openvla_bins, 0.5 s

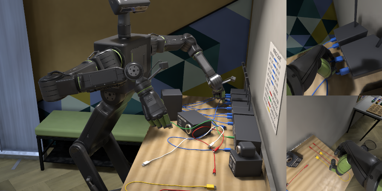R 93 100 1178, 47 68 56, 19 54 -82, 8, tips 18 31 106, 18 64 108, 6 44 74, -10 40 66, -21 39 60. L 509 46 2079, 32 90 30, -13 36 -92, 0, tips 16 -41 105, 20 -49 107, 7 -45 62, -10 -43 56, -22 -42 51. Base. Camera 794, 0 -94 -35

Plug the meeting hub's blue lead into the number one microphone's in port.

128 128 128 128 128 128 21 128 128 128 128 128 128 128 128 128 128 128 128 128 128 128 131 128 127 128 126 127 0 128 127 128 129 128 127 128 128 128 128 128 128 128 128 128 128 128 128
